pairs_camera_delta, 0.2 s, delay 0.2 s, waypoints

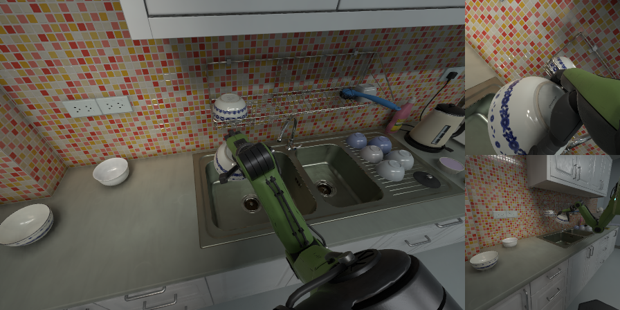R 16 9 647, 9 40 91, -36 -84 40, 96, tips 15 -20 118, 22 122 113, 4 122 116, -13 116 116. Base. Head -29 43. Camera 702, 0 -73 -68

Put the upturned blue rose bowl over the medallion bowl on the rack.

position x=+10 y=-93 z=-18 rotation rx=+3.7 ry=+0.3 rz=+2.3 thumb thumb_x=+0 thumb_y=+26 thumb_z=+7 index index_x=-1 index_y=-15 index_z=+6 middle middle_x=+1 middle_y=-13 middle_z=+4 ring ring_x=+0 ring_y=+0 ring_z=-1 | base forward=+0 left=+0 turn_left=+0.0
